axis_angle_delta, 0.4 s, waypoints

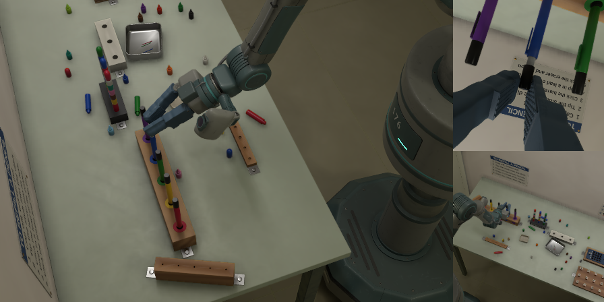R 739 -69 177, 89 9 -45, -10 100 0, 12. Base. Camera 755 701 1217, -13 -54 -83, -97 24 -1

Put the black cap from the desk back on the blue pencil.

position: 0.2 0.0 -0.4; rotation: -0.08 1.00 0.03 0.6; gripper: 0.0
base: 0.0 0.0 0.0
